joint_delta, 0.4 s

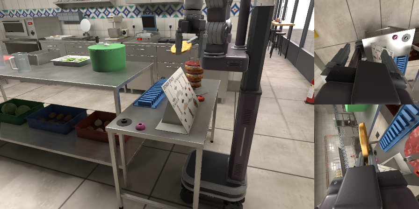R joints 75 8 44 125 -108 -69 80, 292 -285 1092, 78 50 -37, -19 -37 -91, 14. L joints 77 7 -10 133 0 45 -9, 126 477 1169, 2 10 -99, 93 -36 -1, 94. Torso joints 794. Base. Camera -49 1300 1328, 33 -85 -41, -94 -35 -3

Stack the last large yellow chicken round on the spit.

R779684473370324359574486 L500500500500499498501500 B500500500
